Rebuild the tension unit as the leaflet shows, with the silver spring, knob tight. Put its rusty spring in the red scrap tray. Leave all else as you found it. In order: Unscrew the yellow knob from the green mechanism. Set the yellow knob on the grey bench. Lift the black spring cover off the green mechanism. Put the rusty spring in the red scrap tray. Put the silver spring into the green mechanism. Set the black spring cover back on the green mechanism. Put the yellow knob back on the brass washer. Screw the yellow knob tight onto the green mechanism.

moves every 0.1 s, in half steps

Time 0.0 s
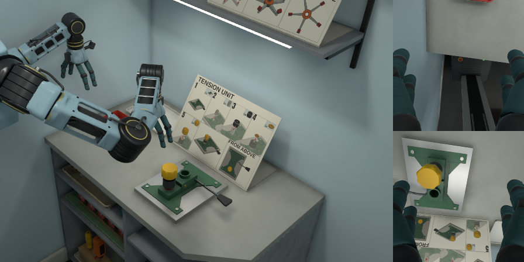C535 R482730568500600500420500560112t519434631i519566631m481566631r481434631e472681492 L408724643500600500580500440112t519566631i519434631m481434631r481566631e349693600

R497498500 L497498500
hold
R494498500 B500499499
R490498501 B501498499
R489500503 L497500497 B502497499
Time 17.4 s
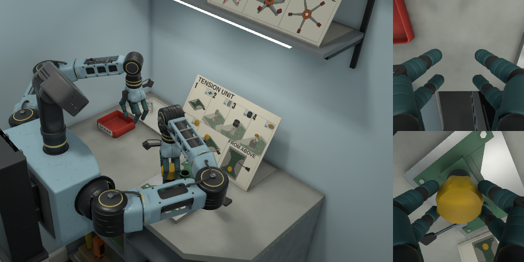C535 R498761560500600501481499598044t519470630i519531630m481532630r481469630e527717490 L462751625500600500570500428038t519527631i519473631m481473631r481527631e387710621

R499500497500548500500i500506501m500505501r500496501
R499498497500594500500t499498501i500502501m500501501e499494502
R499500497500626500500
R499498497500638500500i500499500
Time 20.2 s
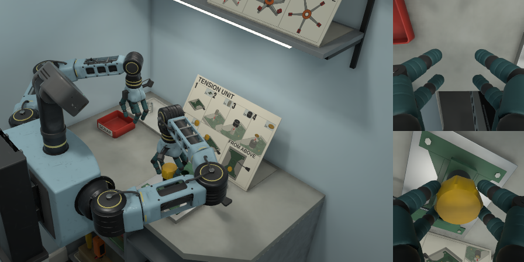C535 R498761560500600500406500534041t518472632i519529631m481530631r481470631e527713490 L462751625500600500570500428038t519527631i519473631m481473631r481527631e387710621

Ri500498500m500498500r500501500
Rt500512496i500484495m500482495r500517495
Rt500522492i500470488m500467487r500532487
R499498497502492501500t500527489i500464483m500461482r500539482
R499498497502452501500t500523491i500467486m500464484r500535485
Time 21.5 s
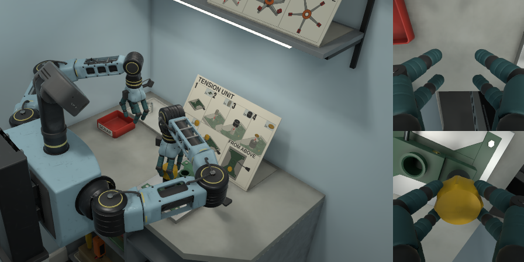C535 R499761561500600500473500404034t519475630i519525630m481527631r481473631e527715490 L462751625500600500570500428038t519527631i519473631m481473631r481527631e387710621

R496496495501358498500
R496496495500358500500
R496496495500358500500
R496496495500358500500t499518494i500475490m500472489
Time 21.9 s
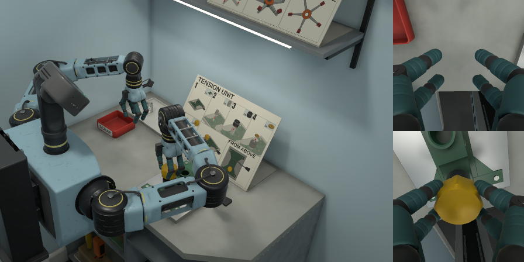C535 R498761561500600500556500417034t520475630i519525630m481527631r481473631e527715490 L462751626500600500570500428038t519527631i519473631m481473631r481527631e386710621

R496496495500358500500
R497496493500358500500t499517495i501475491r501528490
R497496493500358500500
R497496493500358500500
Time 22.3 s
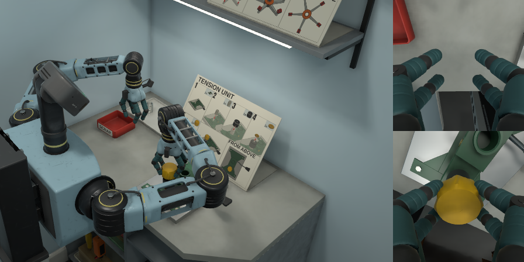C535 R498761561500600500599500490034t519475630i519525630m481527631r481473631e527716490 L462751626500600500570500428038t519527631i519473631m481473631r481527631e386710621

R499496494500358500500
R499496494500358500500
R499496494500358500500i501475491m501473490r501527490e499494502
R500496493500358500500
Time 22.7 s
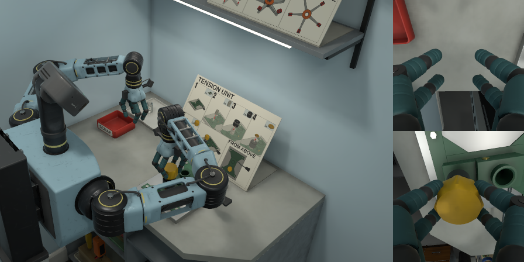C535 R498761561500600500572500569034t519475630i519526630m481527631r481473631e527716490 L462751626500600500570500428038t519527631i519473631m481473631r481527631e387710621

R500496493500358500500
R501496496500358500500
R501496496500366500500t499512496i501481494m501479493r501520493
R501496496500402500500t500504499i500493498m500493498r500507498
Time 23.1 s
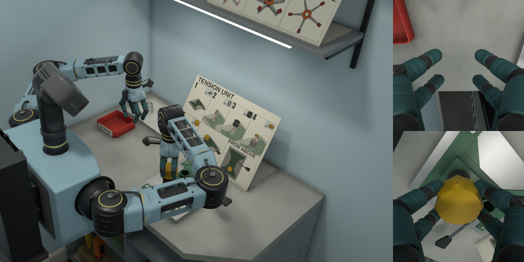C535 R498761560500600500497500600034t519475630i519526630m481527631r481473631e527716490 L462751625500600500570500428038t519527631i519473631m481473631r481527631e387710621

R501498496500446500500t500499500i500501500m500501500r500499500
Rt500497500i500503500m500503500r500497500
R501498496500502500500t500495500i500504500m500504500r500495500
R499498497500546500500t499491500i500507500m500507500r500492500
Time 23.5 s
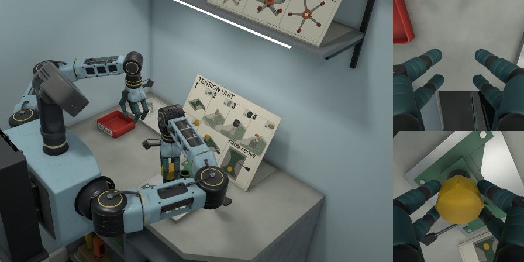C535 R498761560500600500485500599042t519471630i519530631m481531631r481470631e527716490 L462751625500600500570500428038t519527631i519473631m481473631r481527631e387710621

R499498497500594500500i500508500m500507500r500494500
R499498497500626500500m500504500
R499500497500638500500i500502500m500501500r500499500
R499500497500642500500m500499500
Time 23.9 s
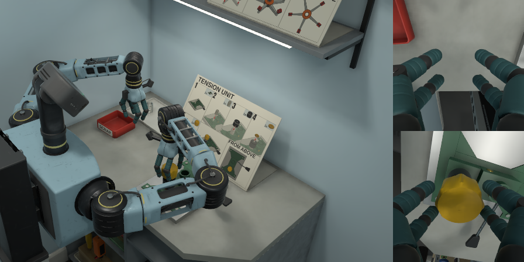C535 R498761560500600500556500583055t519465630i519536631m481536631r481465631e527716490 L462751625500600500570500428038t519527631i519473631m481473631r481527631e387710621

R499500497500642500500
R499498497500642500500t500500501
R499498497500642500500
R499498497501642498500
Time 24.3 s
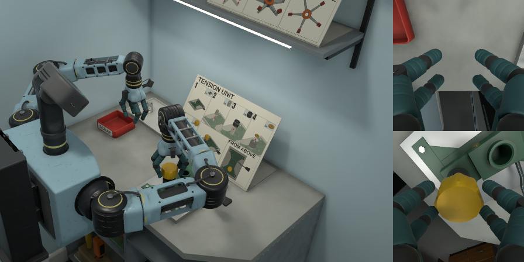C535 R498761560500600500599500511055t518465631i519536631m481535631r481465631e527716490 L462751625500600500570500428038t519527631i519473631m481473631r481527631e387710621

R499498497501642498500
R499498497501642498500e499490502
R498500499502642501500
R499500497502640501500
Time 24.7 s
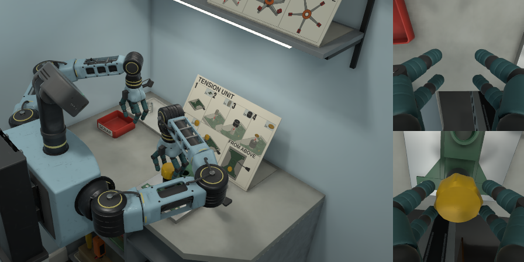C535 R498761560500600500572500431055t518465631i519536631m481535631r481465631e527715490 L462751625500600500570500428038t519527631i519473631m481473631r481527631e387710621

R499500497500640500500
R499498497500642500500
R499498497500642500500
R499498497500642500500
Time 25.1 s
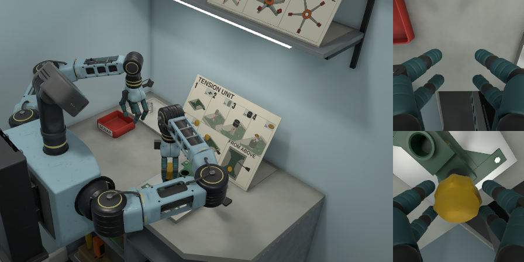C535 R498761560500600500494500400055t518465631i519536631m481535631r481465631e527715490 L462751625500600500570500428038t519527631i519473631m481473631r481527631e387710621

R499500497500642500500
R498500499500642500500
R498500499500642500500
R499498497500642500500
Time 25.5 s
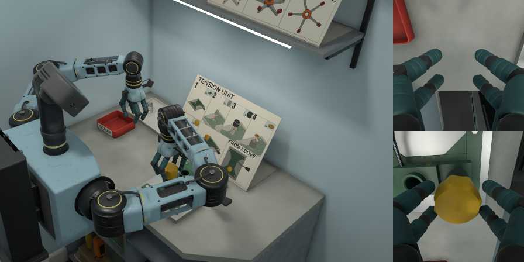C535 R498761560500600500420500440055t518465631i519536631m481535631r481465631e527714490 L462751625500600500570500428038t519527631i519473631m481473631r481527631e387710621

R499498497500642500500
R499498497500640500500
R499500497500634500500t500506500i500494500m500494500r500506500e499492502
R499500497500596500500t500503500i500495500m500495500r500505500
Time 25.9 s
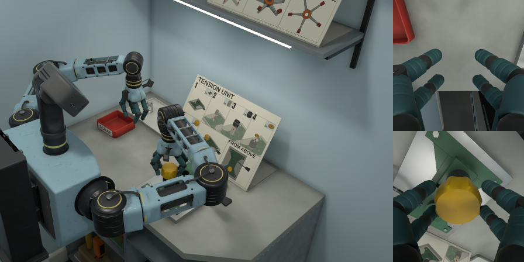C535 R498761560500600500401500511053t518466631i519535631m481535631r481466631e527713490 L462751625500600500570500428038t519527631i519473631m481473631r481527631e387710621

R499500497500554500500t500513497i500481496m500480496r500520496
Rt500505500i500495500m500495500r500505500
Rt500505500i500496500m500501500r500499500
R499498497t500507499i500489498m500486497r500514497
Rt500519494i500471490m500468489r500531489
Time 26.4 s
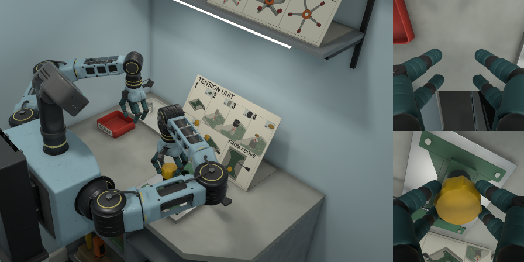C535 R498761560500600500406500534039t519472631i519527630m481530631r481470631e527713490 L462751625500600500570500428038t519527631i519473631m481473631r481527631e387710621

Rt500528488i500459479m500455477r500544478
R499498497502492501500t500526489i500461480m500457478r500542479
R501498498500452500500t500523491i500464483m500461481r500539482
R501498498500406500500t499521492i500467484m500464483r500537483
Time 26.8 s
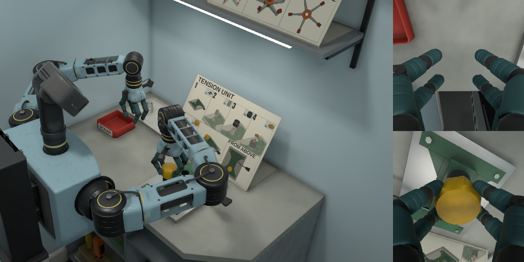C535 R498761560500600500403500525032t520476630i519524630m481527631r481472630e527713490 L462751625500600500570500428038t519527631i519473631m481473631r481527631e387710621

R499498497500374500500t499519493i500468485m500465484r500535485
R499498497500362500500t499518494i500470487m500467486r500534486
R499498497500360500500r500533487
R498498499501358498500
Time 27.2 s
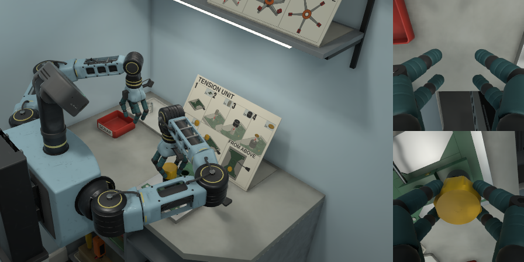C535 R498761560500600500414500448033t520475630i519524630m481527631r481472631e527714490 L462751625500600500570500428038t519527631i519473631m481473631r481527631e387710621

R497498498501358498500t499517494m500468486
R497498498501358498500
R497498498500358500500i500471488
R497498498500358500500t499518494i500470487m500467486r500535486
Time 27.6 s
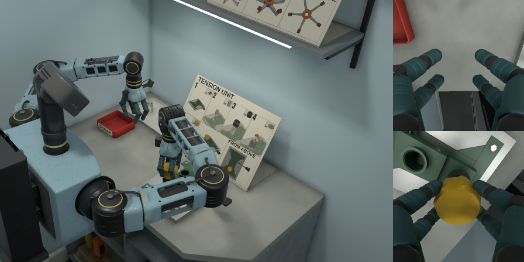C535 R499761560500600500484500401033t520475630i519524630m481526631r481472631e527715490 L462751625500600500570500428038t519527631i519473631m481473631r481527631e387710621

R495498497500358500500
R496498495501358498500t499519493m501466485r501535485
R496498495501358498500
R496498495501358498500
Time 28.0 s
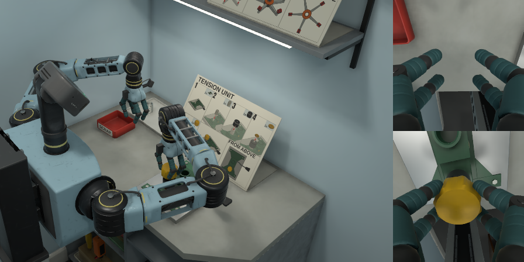C535 R499761561500600500565500424033t520475630i519524630m481526631r481472631e527715490 L462751626500600500570500428038t519527631i519473631m481473631r481527631e387710621

R496498495500358500500
R497498493500358500500
R497498493500358500500
R497498493500358500500
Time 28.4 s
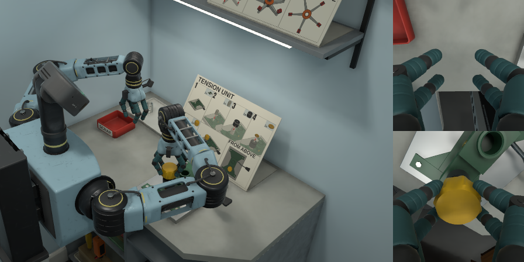C535 R498761561500600500600500500033t520475630i519524630m481527631r481472631e527716490 L462751626500600500570500428038t519527631i519473631m481473631r481527631e386710621

R497498493500358500500
R498498492500358500500t499518494i501469486m501467486r501535485
R500498493500358500500
R500498493500358500500
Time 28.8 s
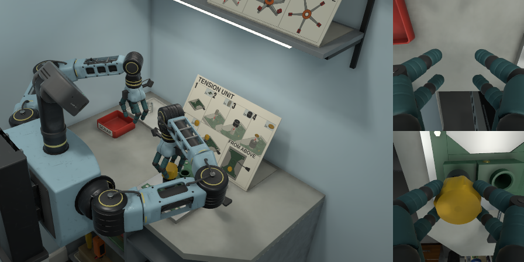C535 R498761561500600500564500577033t520475630i519524630m481527631r481472630e527717490 L462751626500600500570500428038t519527631i519473631m481473631r481527631e387710621

R500498493500358500500
R500498493500364500500t499514496i501476491m501474491r501527491
R502498494500402500500t500505499i500492498m500491498r500509498
R502498494500446500500t500499500i500501500m500501500r500499500
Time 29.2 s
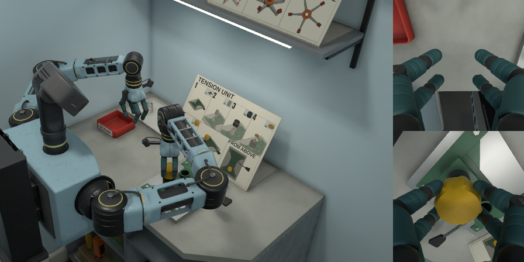C535 R498761561500600500490500600034t520475630i519525630m481527631r481472631e527717490 L462751625500600500570500428038t519527631i519473631m481473631r481527631e387710621

Rt500497500i500503500m500503500r500497500
R502498497500502500500t500495500i500504500m500504500r500495500
R501498498500548500500t499491501i500508500m500506500r500492500e499492502
R501498498500594500500t499492501i500508500m500506500r500495500
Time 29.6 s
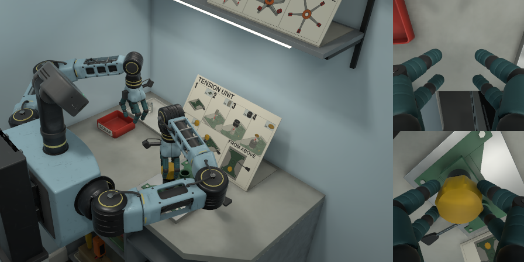C535 R498761560500600500490500599044t520470630i519531631m481532631r481468631e527717490 L462751625500600500570500428038t519527631i519473631m481473631r481527631e387710621

R499500497500626500500t499495501m500503500
R498500496500638500500i500502500
R498500496500642500500
R499498497500642500500
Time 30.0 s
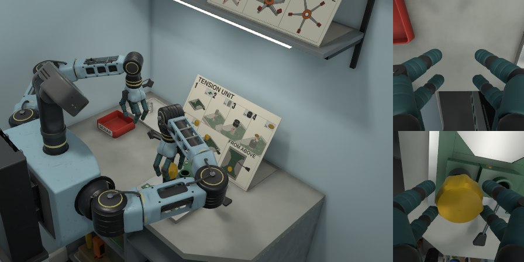C535 R498761560500600500564500577054t519465631i519536631m481535631r481465631e527716490 L462751625500600500570500428038t519527631i519473631m481473631r481527631e387710621

R499498497500642500500
R499498497502642501500
R499500497503642499500
R499500497501642498500
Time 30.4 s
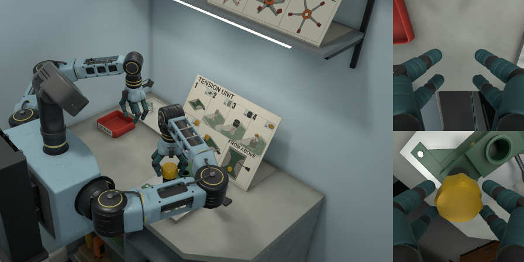C535 R498761560500600500600500500054t519465631i519536631m481535631r481465631e527716490 L462751625500600500570500428038t519527631i519473631m481473631r481527631e387710621

R499498497500642500500
R499498497500642500500
R499498497500642500500e499490502
R499500497500640500500
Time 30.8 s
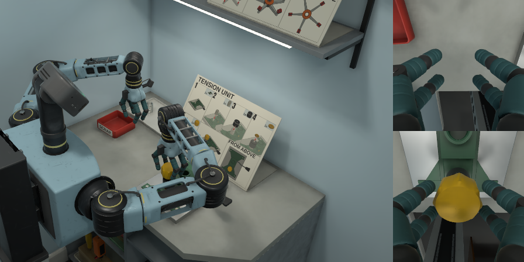C535 R498761560500600500564500423054t519465631i519535631m481535631r481465631e527715490 L462751625500600500570500428038t519527631i519473631m481473631r481527631e387710621

R499500497500640500500
R499500497500642500500
R499498497500642500500
R498498499500642500500
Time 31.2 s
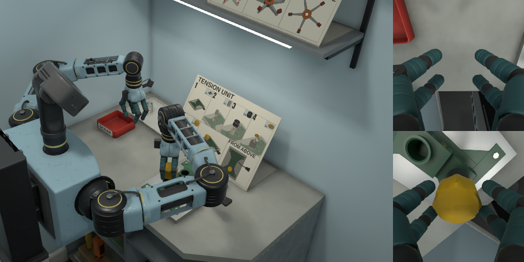C535 R498761560500600500483500401054t519465631i519535631m481535631r481465631e527714490 L462751625500600500570500428038t519527631i519473631m481473631r481527631e387710621

R498498499500642500500
R498500499500642500500
R499500497500642500500
R499498497500642500500
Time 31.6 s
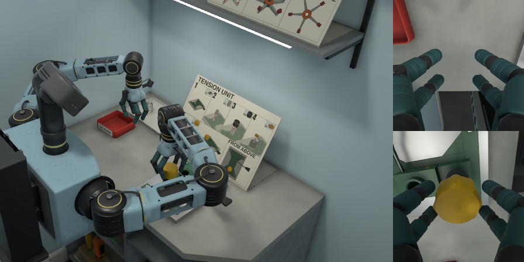C535 R498761560500600500414500449054t519465631i519535631m481535631r481465631e527714490 L462751625500600500570500428038t519527631i519473631m481473631r481527631e387710621

R499498497500642500500
R499498497500634500500t500505500i500494501m500494500r500506501
R499500497500596500500i500490501m500490500r500510501
R501500498500552500500t500505500i500495500m500495500r500505500
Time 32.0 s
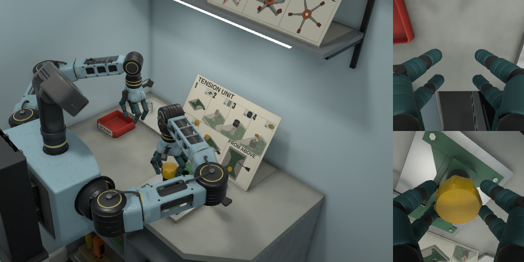C535 R498761560500600500403500525047t519468631i519532631m481531631r481469631e527713490 L462751625500600500570500428038t519527631i519473631m481473631r481527631e387710621

R501500498500520500500t500505500i500495500m500495500r500505500
Rt500505500i500496500m500499500r500499500
Rt500503499i500494499m500494499r500506499
Rt500513496i500478493m500477493r500523493
Rt500523492i500464484m500463484r500538484
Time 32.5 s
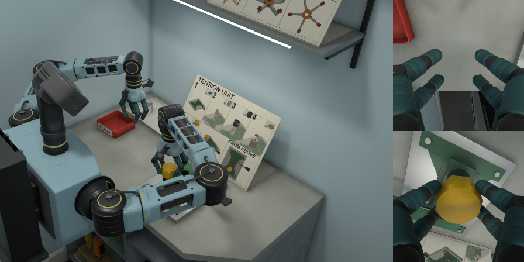C535 R498761560500600500406500534037t519473631i519527631m481528631r481472631e527713490 L462751625500600500570500428038t519527631i519473631m481473631r481527631e387710621

R499498497500492500500t500519494i500469488m500469488r500532488
R499498497500452500500i500469487m500469488r500532487
R499498497500406500500t499515495i500472489m500472490r500529489
R498498496500374500500m500473490r500528489
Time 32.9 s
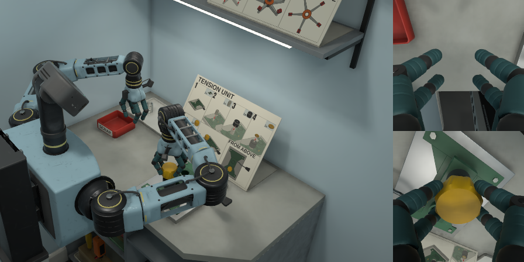C535 R498761560500600500400500510035t519475630i519526631m481527631r481473631e527713490 L462751625500600500570500428038t519527631i519473631m481473631r481527631e387710621

R498498496500362500500t499516495i500471488m500471489r500530488
R498498496500358500500t500518494i500468487m500469487r500533486e500500500
R498498496500358500500t500519493i500467486m500467486r500534485
R498498496500358500500
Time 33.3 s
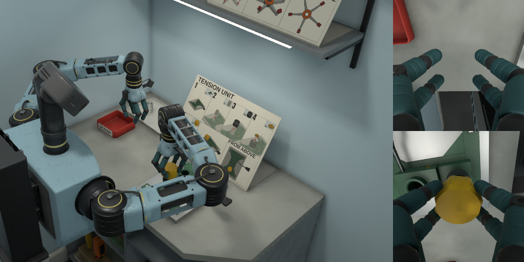C535 R498761560500600500427500431035t519475630i519526631m481526631r481473631e527714490 L462751625500600500570500428038t519527631i519473631m481473631r481527631e387710621

R498498496500358500500t499519494i500468486m500468487r500533486
R498496496500358500500
R498496496500358500500
R498498496500358500500
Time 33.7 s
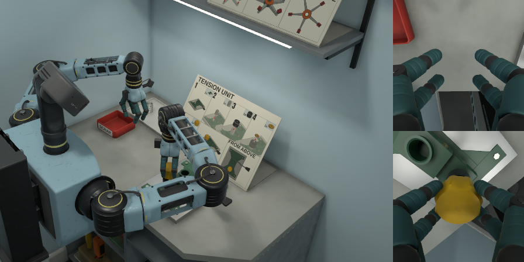C535 R498761561500600500506500400035t519475630i519526631m481526631r481473631e527715490 L462751626500600500570500428038t519527631i519473631m481473631r481527631e387710621

R498498496500358500500
R498498496500358500500
R498498496500358500500
R498496496500358500500t499518494i500469487m500469487r500532486
